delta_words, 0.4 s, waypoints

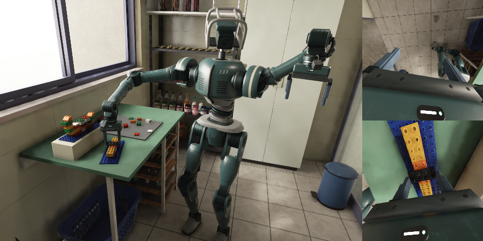R -361 615 1180, 1 100 1, -100 1 -8, 63. L 461 229 827, 0 100 0, -83 0 56, 110. Base. Camera 679, 1 37 93, 100 -4 0

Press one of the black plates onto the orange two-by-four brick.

R down 11 tipaway 0 close 11 L right 0
